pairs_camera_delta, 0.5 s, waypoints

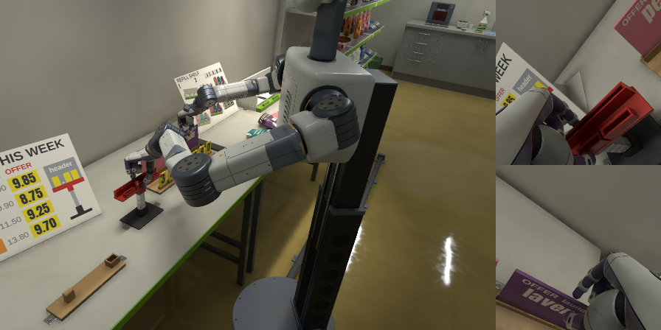R -279 -149 1558, -9 84 53, -83 -36 43, 9, tips 15 30 125, 16 63 125, 6 44 74, -10 40 66, -21 39 59. L -368 54 1170, -22 93 31, 87 33 -36, 19, tips 15 -22 124, 15 -67 125, 7 -45 63, -10 -42 56, -22 -42 51. Base. Camera 831, 8 -85 -52

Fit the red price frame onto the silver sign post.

R: position x=+0 y=-1 z=+0 rotation rx=+0.1 ry=-0.8 rz=-0.1 grip=-1 thumb thumb_x=+0 thumb_y=+3 thumb_z=+0 index index_x=+0 index_y=-2 index_z=+0 middle middle_x=+0 middle_y=+0 middle_z=+0 ring ring_x=+0 ring_y=+0 ring_z=+0 little little_x=+0 little_y=+0 little_z=+1 | L: position x=+0 y=+3 z=+1 rotation rx=+0.0 ry=+0.0 rz=+0.0 grip=-15 thumb thumb_x=+1 thumb_y=-13 thumb_z=-3 index index_x=+1 index_y=+12 index_z=-3 middle middle_x=+0 middle_y=+0 middle_z=+0 ring ring_x=+0 ring_y=-1 ring_z=+0 little little_x=+0 little_y=+0 little_z=+0 | base forward=+0 left=+0 turn_left=+0.0
